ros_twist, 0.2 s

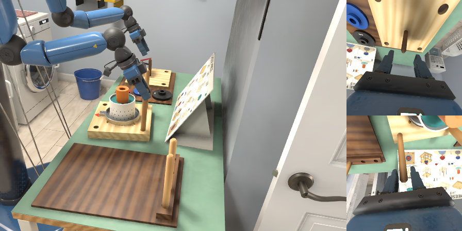R 539 -180 203, 50 0 -86, 0 100 0, 34. L 531 406 168, 49 -9 -86, 17 98 0, 55. Base. Camera 529 -1092 664, 11 85 -51, 99 -8 9

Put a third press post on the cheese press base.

right_twist: {linear: {x: 0.000, y: 0.000, z: 0.000}, angular: {x: 0.00, y: 0.00, z: 0.00}}
right_gripper: {position: 0.034}
left_twist: {linear: {x: 0.000, y: 0.000, z: 0.000}, angular: {x: 0.00, y: 0.00, z: 0.00}}
left_gripper: {position: 0.055}
cmd_vel: {linear: {x: 0.000, y: 0.000}, angular: {z: 0.00}}
